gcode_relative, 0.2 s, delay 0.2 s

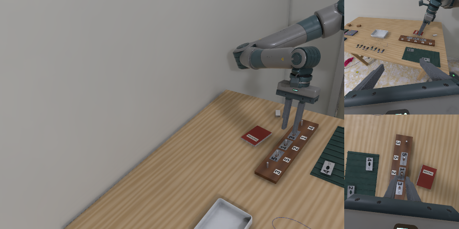R 542 -335 889, 25 -5 -97, -19 -98 0, 27. L 642 83 1035, 15 -74 -66, -97 -24 4, 128. Camera 1345 -186 1550, -62 -54 -57, -55 82 -18

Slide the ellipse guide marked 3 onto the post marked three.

T1 G91 G1 X-13.7 Y2.9 Z-1.4 A-0.9 B-4.2 C0.0 S40.4
